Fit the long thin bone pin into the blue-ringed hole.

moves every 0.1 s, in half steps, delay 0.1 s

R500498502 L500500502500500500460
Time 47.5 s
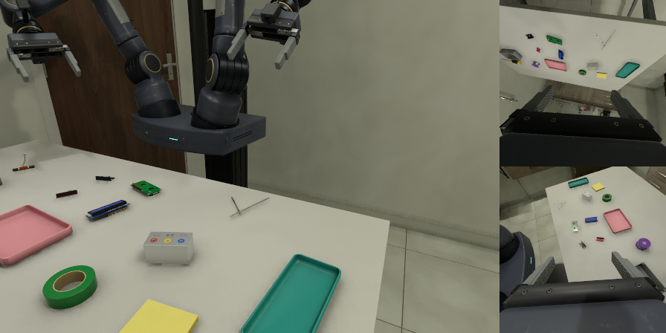C522 R374520450556568453432505426110e364444544 L502509421454568442585514449110e488440515

L504512492500502498460
L509530478500506496460
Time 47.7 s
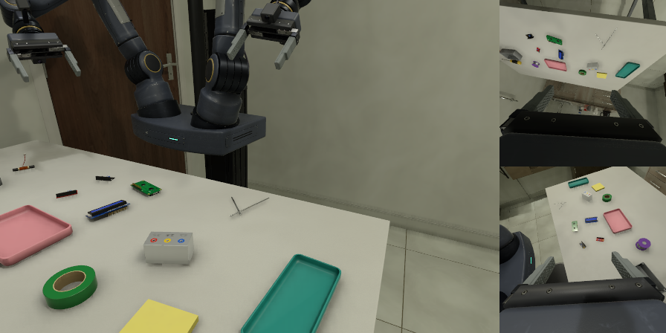C522 R374519450556568453432505426110e364444544 L502509421454568443585514449110e488440515

R502500500 L514554463498510492500
L516572453498512490500
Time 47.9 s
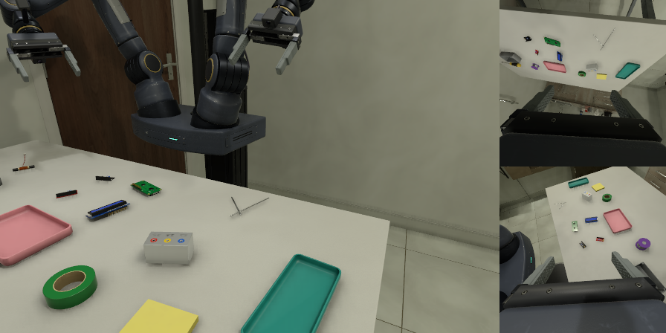C522 R374519450556568453432505426110e364444544 L503513418454569444584513447102e490440511

L514586449498514490460
L514590453498512490460
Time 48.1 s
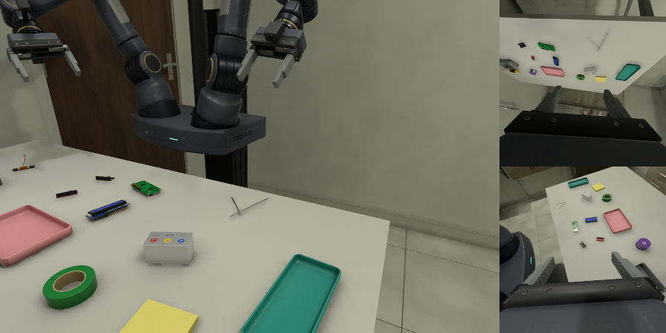C522 R374520450556568453432505426110e364444544 L505521413454570446582509443074e495439504

L512594457498512490470
L510592462498510490500
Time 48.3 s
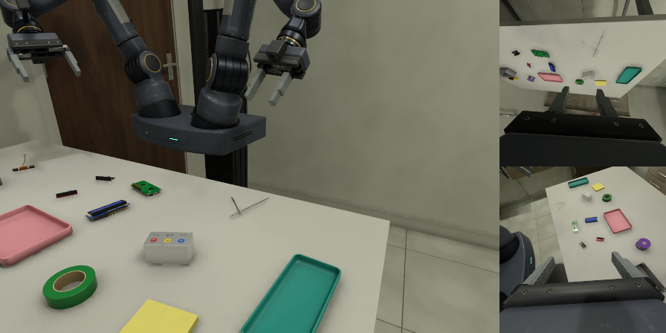C522 R374520450556568453432505426110e364444544 L506531408454572448579506439045e501438493

L508596466498510492500
L507596470498508494500
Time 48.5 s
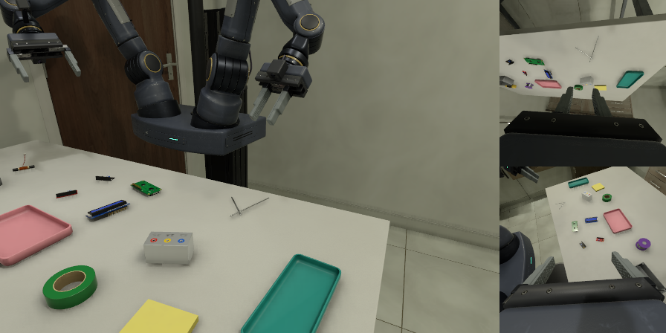C522 R374520450556568453432505426110e364444544 L507541404454573449577504436036e505440482

L507592474500506494500
L507584478500504494500
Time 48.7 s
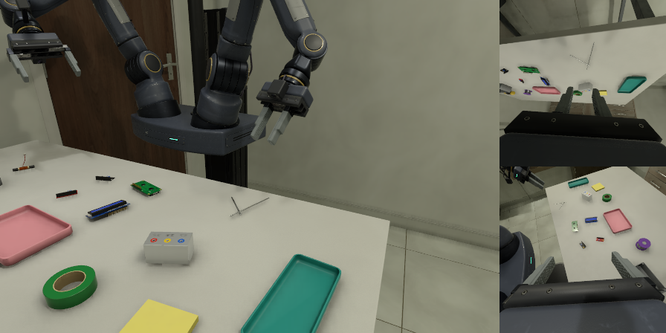C522 R374520450556568453432505426110e364444544 L507551401454574451575502434036e508443470

L505564484498504496500
L503550488
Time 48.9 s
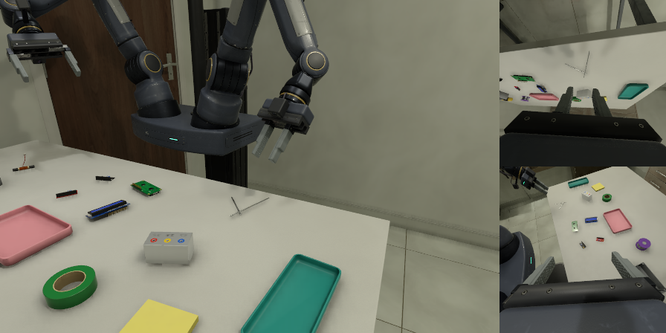C522 R374520450556568453432505426110e364444544 L508559399454575452574501432036e510447460

L502530494498502498500
L500512500
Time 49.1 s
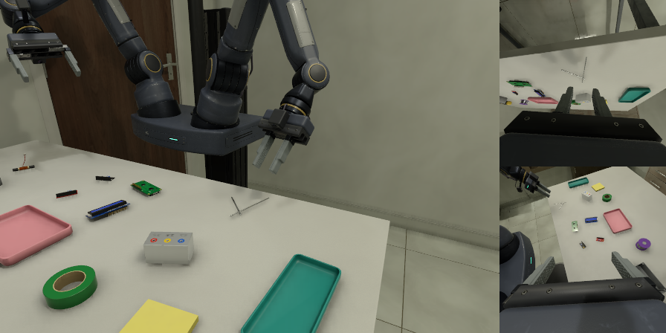C522 R374520450556568453432505426110e364444544 L508564397454575452573500432036e512450455

L500500502
hold
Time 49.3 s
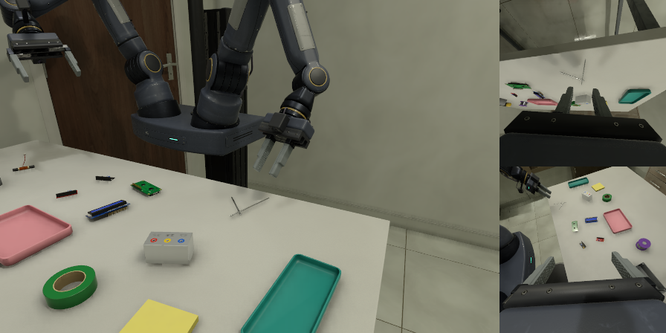C522 R374520450556568453432505426110e364444544 L508565397454575452573500431036e513451453

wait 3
L500496504
hold
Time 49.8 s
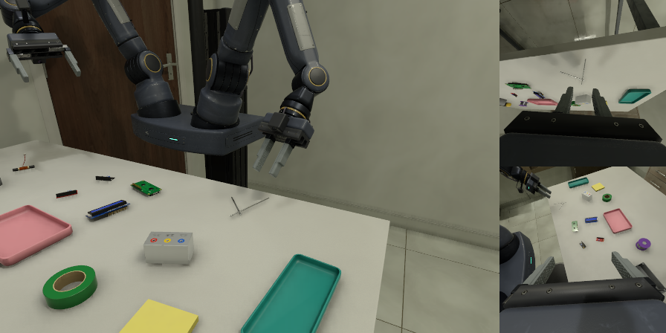C522 R374520450556568453432505426110e364444543 L508565397455575451573500431036e512451453

hold
hold
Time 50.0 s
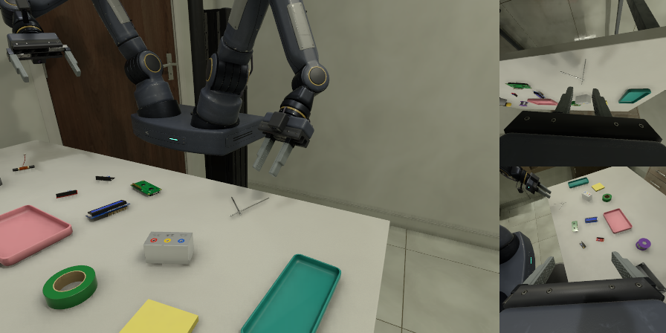C522 R374520450556568453432505426110e364444543 L508564397455575451573500431036e512451453

L490506492500500500484
L481516481
L469530471500502500500
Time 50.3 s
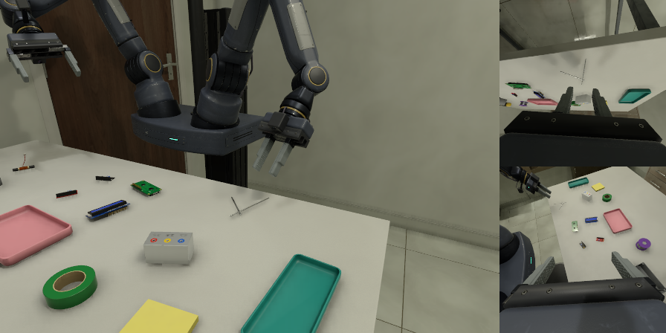C522 R374520450556568453432505426110e364444543 L508565397455575451573500432036e512451453

L468538466500502500500
L471540471500502500500
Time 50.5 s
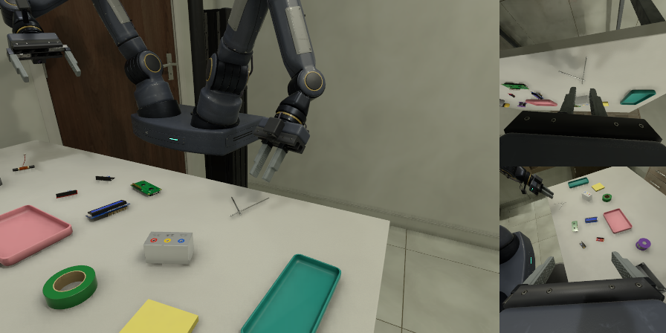C522 R374520450556568453432505426110e364444543 L505568394454575452572500431020e513453449

L479536479
L487528487
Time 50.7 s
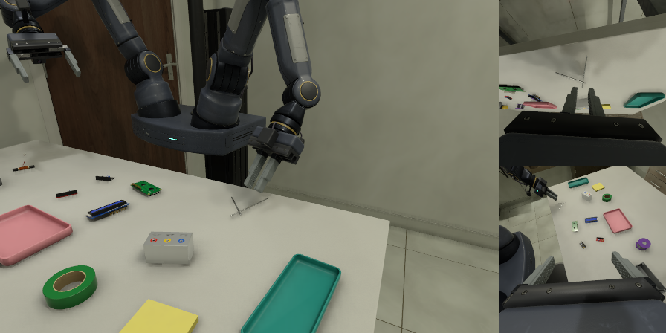C522 R374520450556568453432505426110e364444544 L502572390454575453572500430020e513456445

L494520494
L498510500
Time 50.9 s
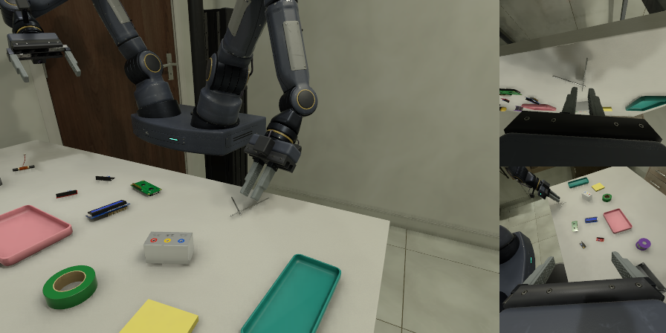C522 R374520450556568453432505426110e364444544 L500576388454575453572500430020e513459441

L500504502
hold
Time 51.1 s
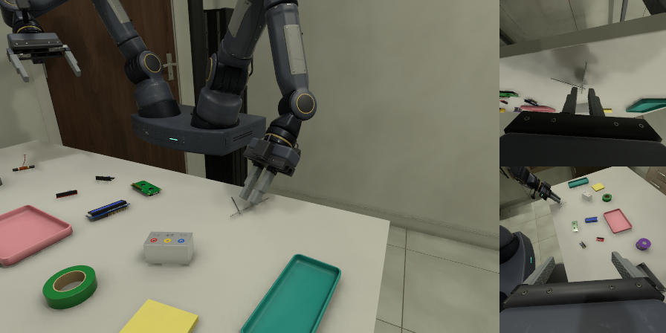C522 R374520450556568453432505426110e364444544 L500577388454575452572500430020e514460440

hold
hold
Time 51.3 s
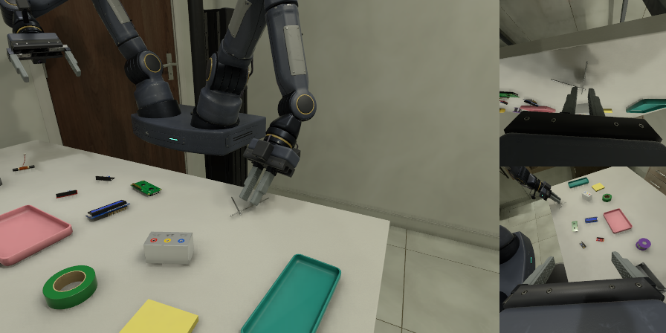C522 R374520450556568453432505426110e364444544 L500577388454575452572500430020e514460440

L500500502
L500502502
L500504502
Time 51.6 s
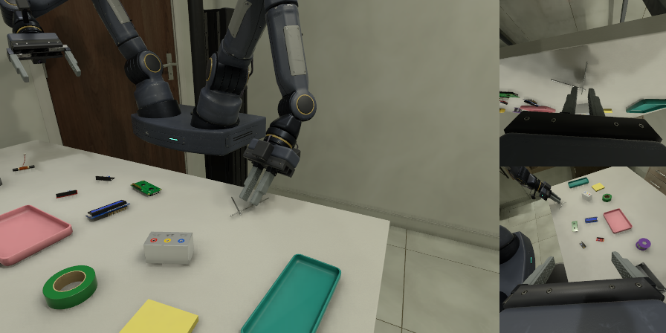C522 R374520450556568453432505426110e364444544 L500577388454575452572500430020e514460440

L500504502
L500504502
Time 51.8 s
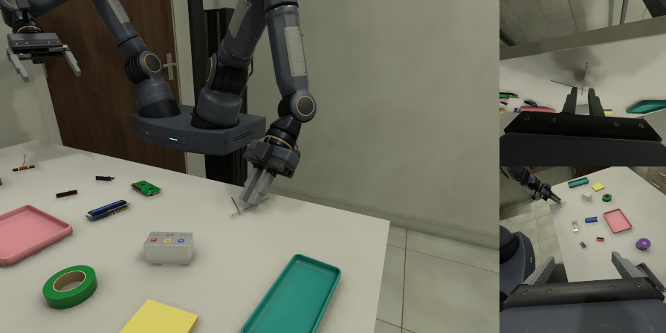C522 R374520450556568453432505426110e364444544 L500578388454575452572500430020e514460440

L500504502
L500504502
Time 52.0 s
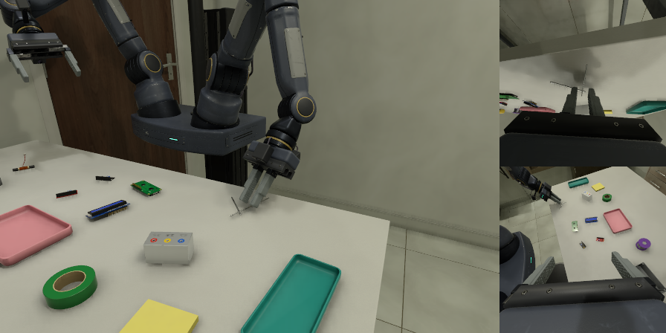C522 R374520450556568453432505426110e364444544 L500579388454575452572500430020e514461439

L500504502
L500504502
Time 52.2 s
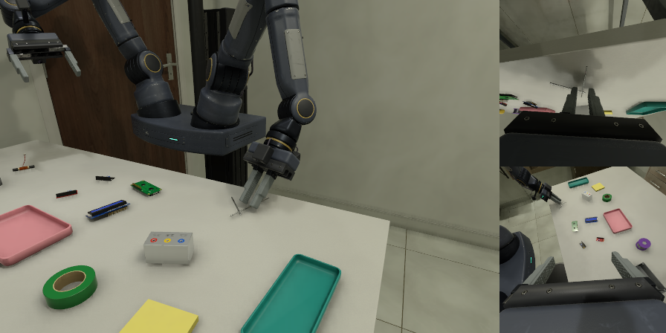C522 R374520450556568453432505426110e364444544 L500579388454575452572500430020e514461439

L500504502
L500506502
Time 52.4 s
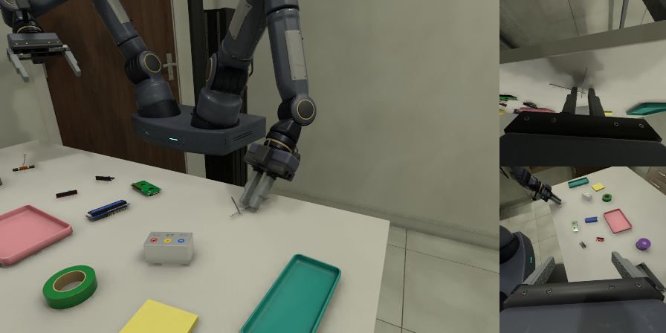C522 R374520450556568453432505426110e364444544 L500580388454575452572500430020e514462438

L500506502
L500498502
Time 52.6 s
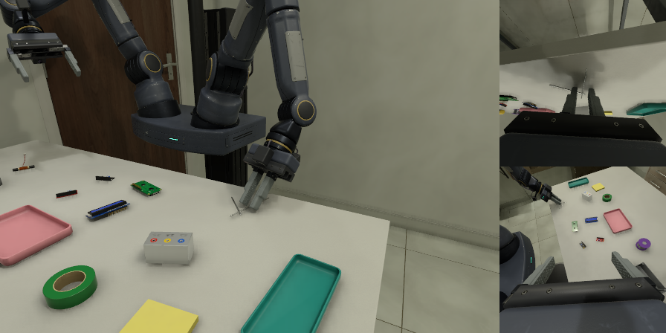C522 R374520450556568453432505426110e364444544 L500580388454575452572500430020e514462438

hold
hold
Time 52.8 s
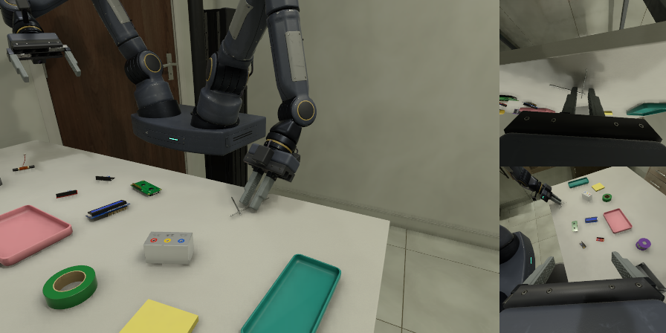C522 R374520450556568453432505426110e364444543 L500580388454575452572500430020e514462438

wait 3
L500498502500500500480
hold
L500500502
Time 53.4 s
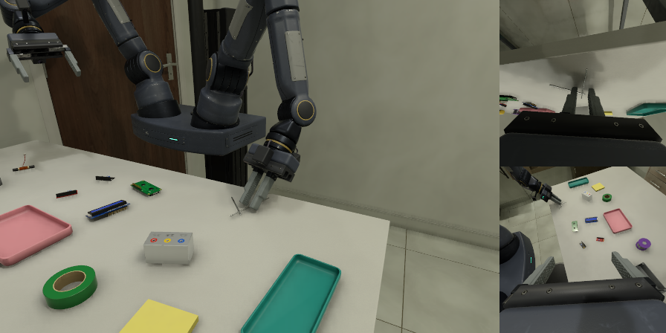C522 R374520450556568453432505426110e364444544 L500580388454575452572500430020e514462438

hold
hold
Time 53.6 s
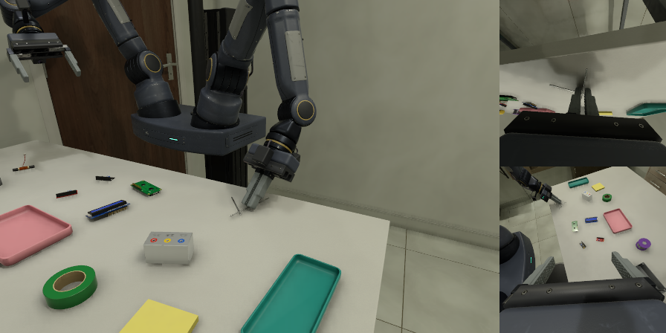C522 R374520450556568453432505426110e364444544 L500580388454575452572500430002e514462438

hold
hold
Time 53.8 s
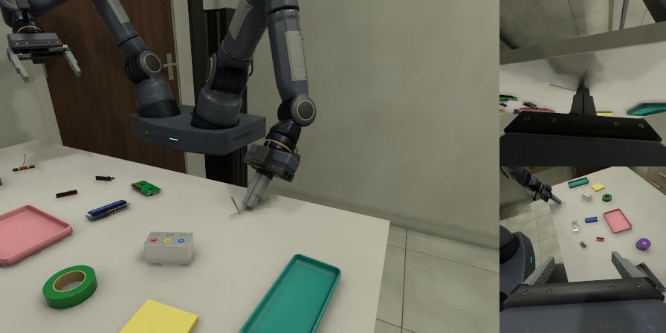C522 R374520450556568453432505426110e364444544 L500580388454575452572500430001e514462438

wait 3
L500478500496504498500
L498458500492506494500
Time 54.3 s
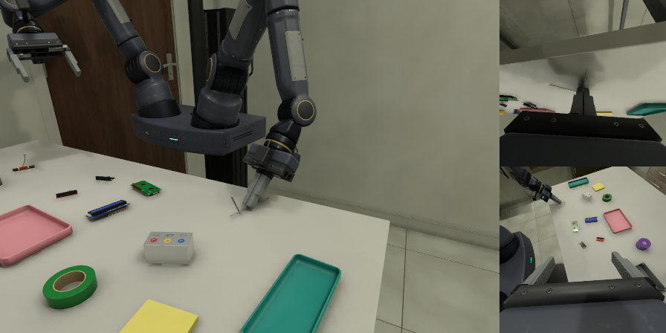C522 R374520450556568453432505426110e364444544 L500580388454575453572500430001e514462438

L492446496485512485500
L488448491479516479500
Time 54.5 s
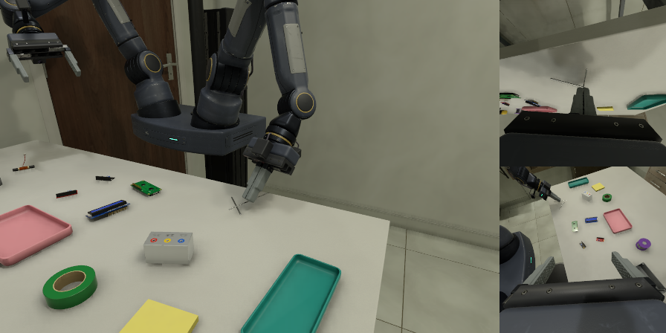C522 R374520450556568453432505426110e364444544 L500575388455575451570496428001e513459441

L487456485475520475500
L485466485477520475500
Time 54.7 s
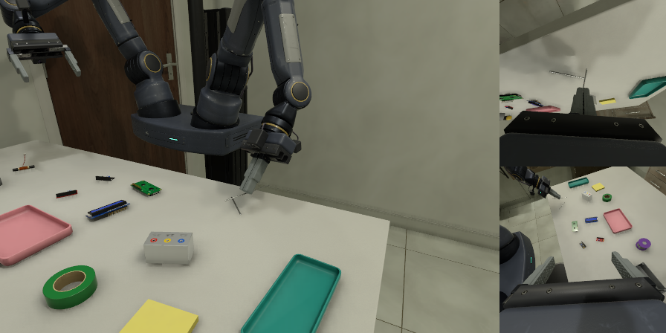C522 R374520450556568453432505426110e364444544 L498570386458574448564484425001e512455445

L483472481477520473500
L481474479477518473500
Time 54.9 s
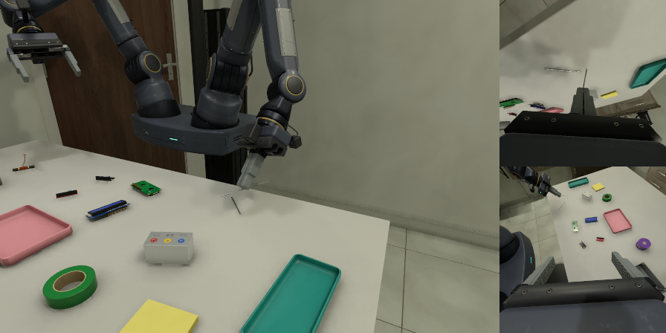C522 R374520450556568453432505426110e364444544 L497567385461574445556472422001e511453448

L481478477479518473500
L479480475479518471500
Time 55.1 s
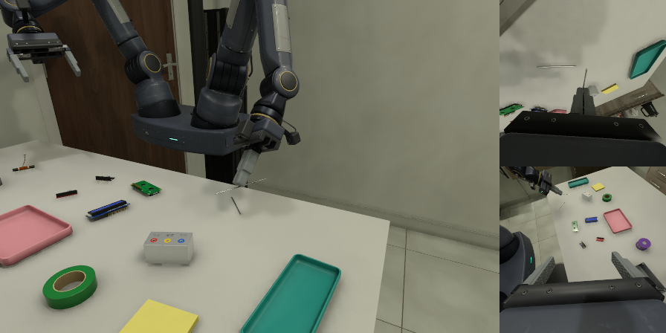C522 R374520450556568453432505426110e364444544 L495565382464573442548461422001e510452450

L477482473479518469500
L479484473481518469500
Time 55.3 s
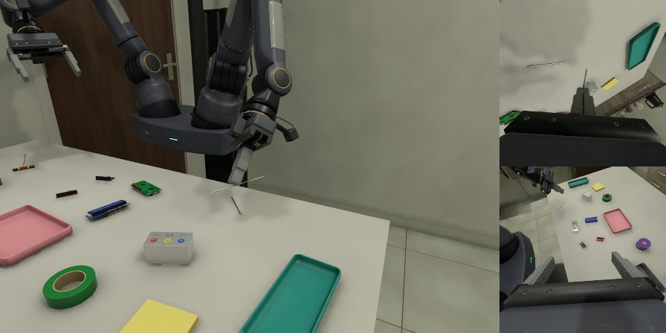C522 R374520450556568453432505426110e364444544 L492563379468572439538451422001e509451451

L477484471483518469500
L477484469483518467500
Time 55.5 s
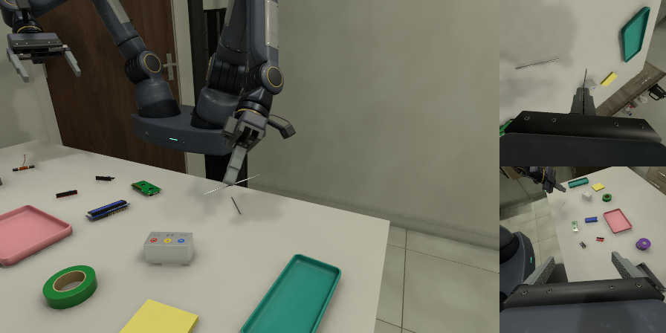C522 R374520450556568453432505426110e364444544 L490561376472572436527442423001e508450451

L475484469484518465500
L477484469485518467500
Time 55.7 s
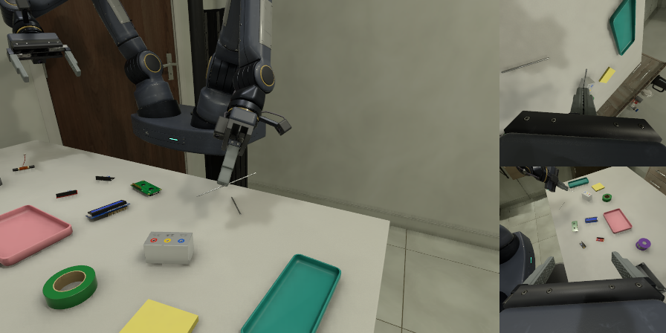C522 R374520450556568453432505426110e364444544 L488560373476571434515435425001e505450450

L477484467487518467500
L477484467488518465500
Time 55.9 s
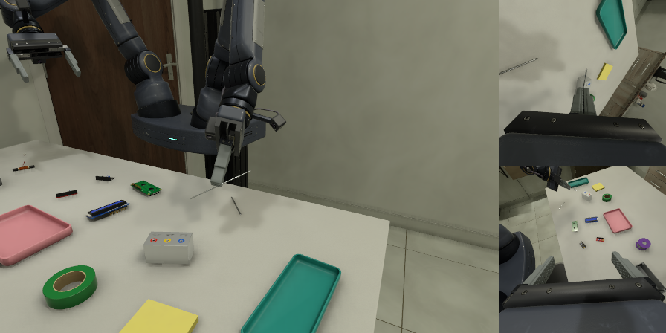C522 R374520450556568453432505426110e364444544 L485558369480570432503431428001e501449449

L477486469488516463500
L479486469490516465500e414498488
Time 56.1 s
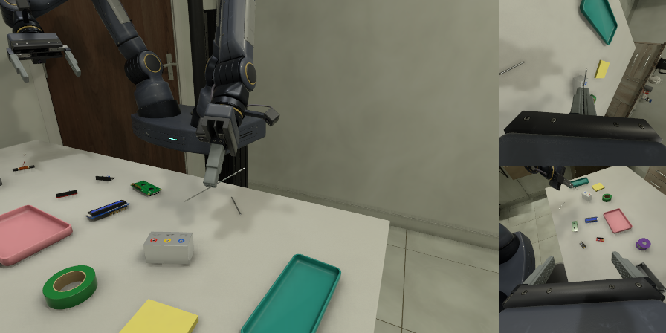C522 R374520450556568453432505426110e364444544 L483557366484570430490429431001e496449448

L479486469492516464500e404502490
L479486471492516464500e398508493
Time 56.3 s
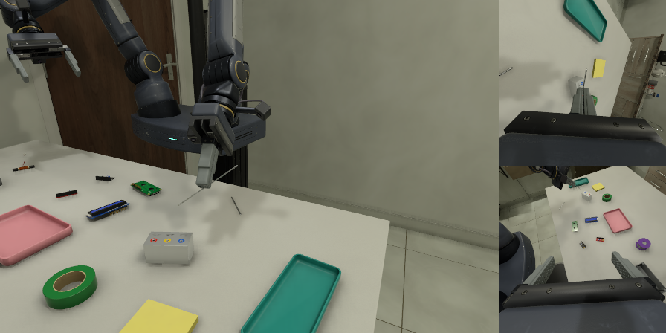C522 R374520450556568453432505426110e364444544 L481556362489569429477429434001e488449446

L479486471492516464500e392514495
L483490473494516464500e390522497
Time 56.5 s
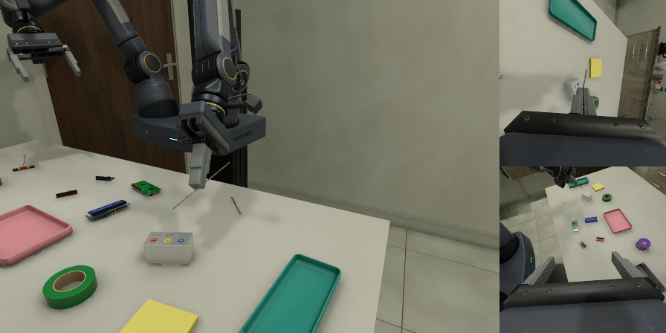C522 R374520450556568453432505426110e364444544 L479555359494569428464431438001e478449445

L483492473496516464500e390528499
L485496477498514464500
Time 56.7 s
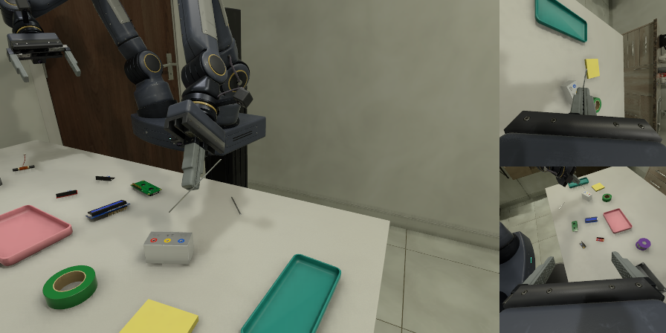C522 R374520450556568453432505426110e364444544 L477554356498568427451435441001e467451445

L487498479498514462500
L491500482500514462500
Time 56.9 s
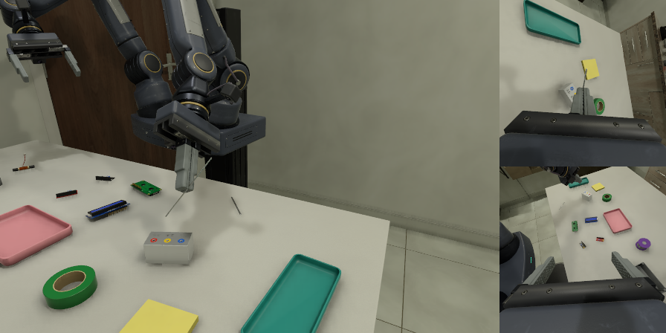C522 R374520450556568453432505426110e364444544 L475554354503567426440442444001e457454445

L493504484500514464500
L495504486502514464500
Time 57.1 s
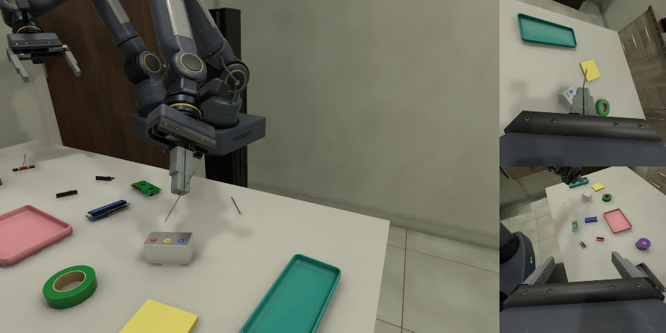C522 R374520450556568453432505426110e364444544 L474554352508567426430451448001e450457445

L494506490504516462500
L496506494504516462500
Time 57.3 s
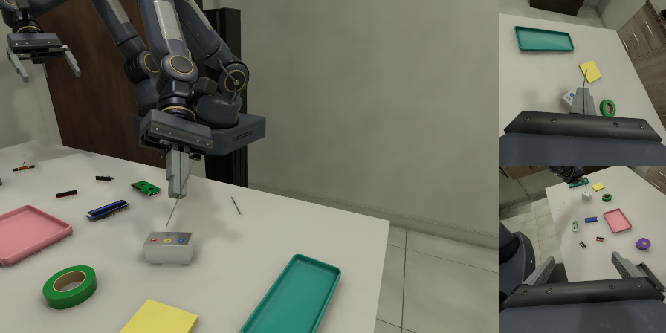C522 R374520450556568453432505426110e364444544 L474554350513566426422461451001e444461445

L500508498506514462500
L502506500506512464500
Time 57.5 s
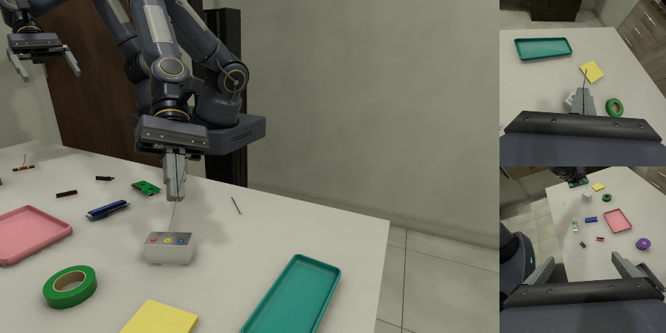C522 R374520450556568453432505426110e364444544 L473555349518565426415473455001e439464446

L504506500507512468500
L504506500507510472500
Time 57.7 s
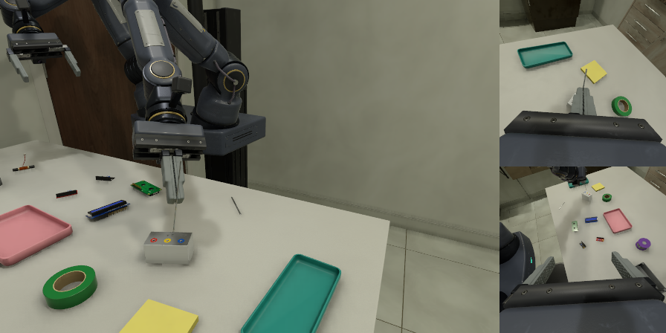C522 R374520450556568453432505426110e364444544 L473556349523564427410485459001e434467446

L502504500505508478500
L502502502503506484500
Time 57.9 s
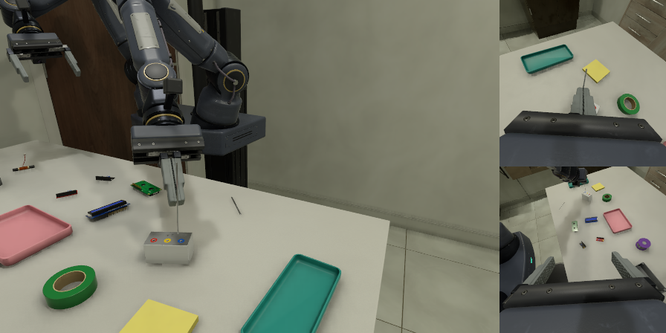C522 R374520450556568453432505426110e364444544 L474557349526564428408494462001e433469446

L502500504502502492500
hold
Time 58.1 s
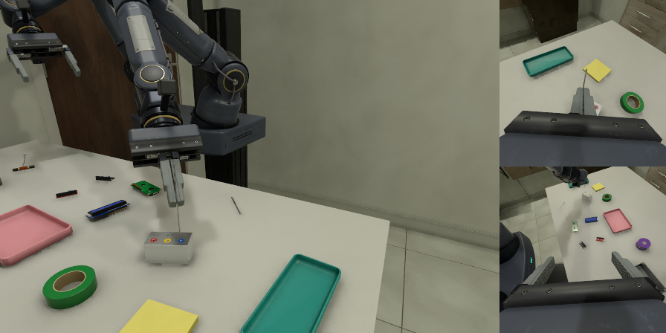C522 R374520450556568453432505426110e364444544 L474557349528563428407500463001e431471447

L500498502500500500500
hold
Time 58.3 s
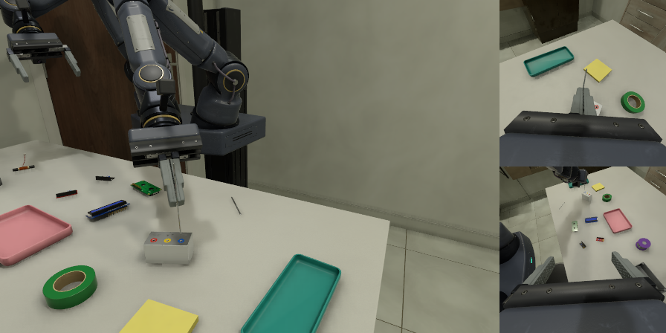C522 R374520450556568453432505426110e364444544 L474557349528564428407500463001e431470447

L500500500
L502504498
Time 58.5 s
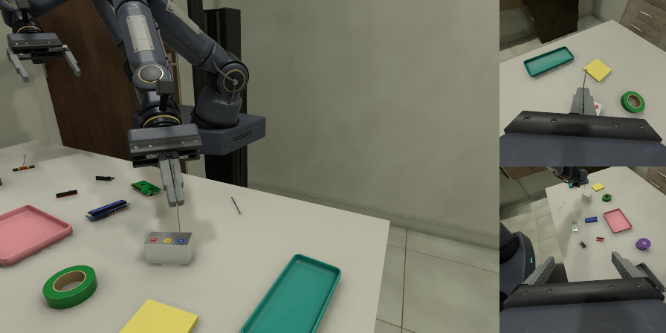C522 R374520450556568453432505426110e364444544 L474557349528563428407500463001e431470447

L504508496
L502510498
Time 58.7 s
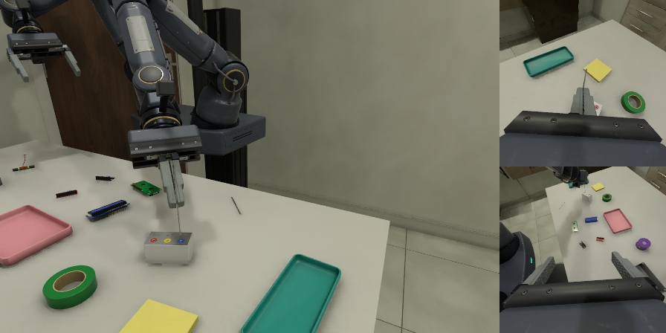C522 R374520450556568453432505426110e364444544 L474558349528564428407500463001e431471446

L502508500
L502506502
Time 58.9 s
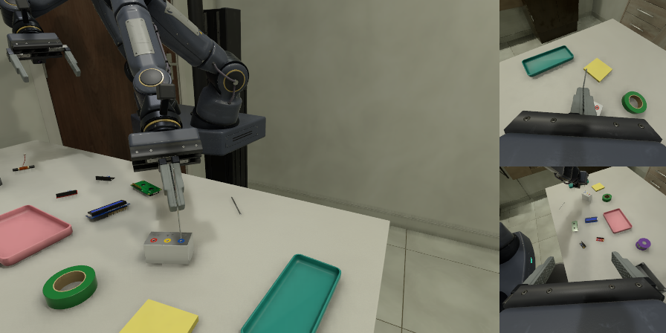C522 R374520450556568453432505426110e364444544 L474559349528564428407500463001e430472446

L502506502
L502506502
